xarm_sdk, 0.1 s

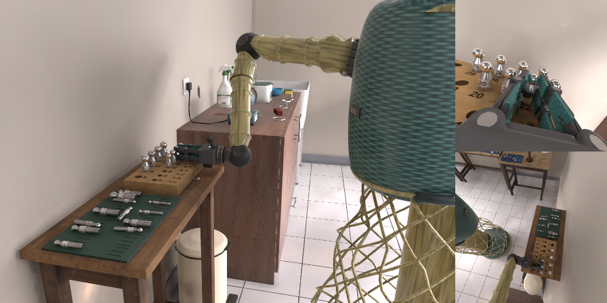R 685 -410 71, 94 -33 -2, -33 -94 0, 21. Camera 631 941 510, -9 -95 -31, -100 9 0
arm.set_servo_cartesian([684.7, -409.6, 70.6, 171.6, -89.1, -10.7])
arm.set_gripper_position(161)

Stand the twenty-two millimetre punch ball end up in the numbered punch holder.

arm.set_servo_cartesian([685.9, -409.1, 70.1, 168.8, -88.8, -7.9])
arm.set_gripper_position(278)
